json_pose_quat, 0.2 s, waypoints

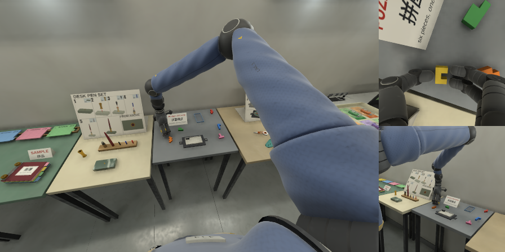R 814 20 784, 0 0 -100, -95 -30 0, 31, tips 0 -27 158, 15 26 159, -15 26 159. Camera 139 -21 1444, 71 -16 -68, -22 -98 0
{"arm": {"position": [0.814, 0.020, 0.784], "rotation": [0.001, 0.806, -0.592, 0.001], "gripper": 0.031, "thumb": [0.000, -0.027, 0.158], "index": [0.015, 0.026, 0.159], "middle": [-0.015, 0.026, 0.159]}}

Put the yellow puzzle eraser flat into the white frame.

{"arm": {"position": [0.814, 0.022, 0.790], "gripper": 0.024, "thumb": [0.000, -0.023, 0.158], "index": [0.015, 0.022, 0.160], "middle": [-0.015, 0.022, 0.160]}}
